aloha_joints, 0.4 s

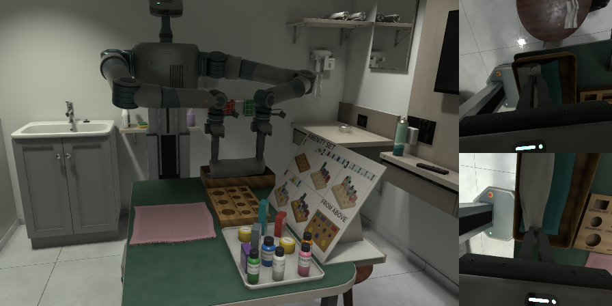R joints 78 -7 -97 96 82 -85 12, 412 182 99, -8 -1 -100, 100 4 -8, 9. L joints 63 73 -80 129 -102 85 -32, 405 380 101, -9 -1 -100, 100 3 -9, 8. Torso joints 786. Base. Camera 1737 -34 525, -94 20 -28, 20 98 2
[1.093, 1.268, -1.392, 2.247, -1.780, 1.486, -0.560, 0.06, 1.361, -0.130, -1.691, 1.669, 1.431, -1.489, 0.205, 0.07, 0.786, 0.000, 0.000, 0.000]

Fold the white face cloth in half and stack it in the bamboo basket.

[1.077, 1.204, -1.404, 2.130, -1.780, 1.484, -0.612, 0.05, 1.324, -0.125, -1.696, 1.555, 1.443, -1.463, 0.086, 0.05, 0.786, 0.000, 0.000, 0.000]
